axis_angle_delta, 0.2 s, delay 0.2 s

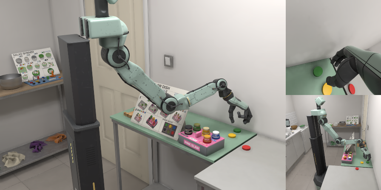R 805 -80 89, 0 -1 -100, 83 -55 1, 50, tips 19 22 149, 31 91 150, 8 91 150, -14 48 80. Base. Camera -447 -1449 891, 39 86 -33, 90 -43 -4

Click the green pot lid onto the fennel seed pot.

position: 1.3 2.0 -3.2; rotation: 0.73 0.18 0.66 0.4; gripper: 5.0; thumb: 0.0 0.0 0.0; index: 0.1 0.0 0.0; middle: 0.0 0.0 0.0; ring: 0.0 0.0 -0.1
base: 0.0 0.0 0.0
